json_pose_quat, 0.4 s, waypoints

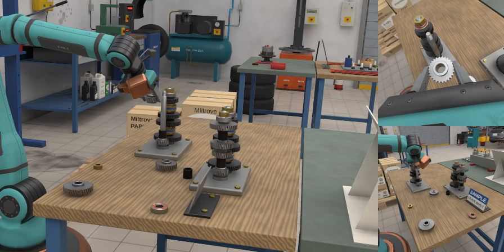R 492 117 226, 23 66 -72, 94 -33 0, 56. Base. Camera 983 -1557 536, -20 95 -23, 97 22 5
{"arm": {"position": [0.492, 0.117, 0.226], "rotation": [0.217, -0.756, -0.537, -0.305], "gripper": 0.056}, "base": [0.000, 0.000, 0.000]}

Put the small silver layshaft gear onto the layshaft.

{"arm": {"position": [0.508, 0.211, 0.263], "rotation": [0.218, -0.757, -0.530, -0.314], "gripper": 0.044}}
